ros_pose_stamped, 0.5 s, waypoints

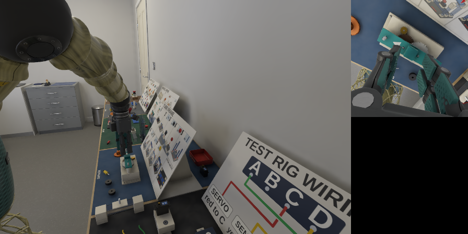R 597 -171 127, -1 -1 -100, -7 -100 1, 40. Camera 357 -850 520, 58 74 -34, 79 -61 1
pose: {position: {x: 0.5967, y: -0.1714, z: 0.1269}, orientation: {x: 0.999, y: -0.037, z: -0.005, w: 0.004}}
gripper: {position: 0.0404}

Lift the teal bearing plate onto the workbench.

pose: {position: {x: 0.6052, y: -0.1701, z: 0.0949}, orientation: {x: 0.988, y: -0.155, z: -0.003, w: 0.005}}
gripper: {position: 0.0094}
